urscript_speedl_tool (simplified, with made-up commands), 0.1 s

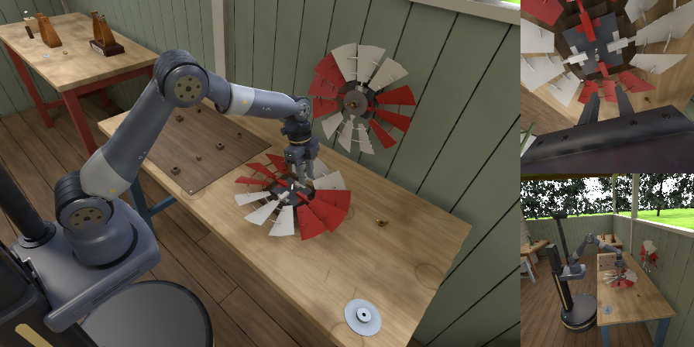R 172 648 691, 24 94 -24, 70 0 72, 31. Base. Camera 779, 3 68 73, 100 -4 0

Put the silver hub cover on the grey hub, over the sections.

speedl(in_tool([0.008, -0.012, -0.015, 0.00, 0.00, 0.00]), a=5)
rq_move(183)
set_base([0.031, -0.030, 0.00])
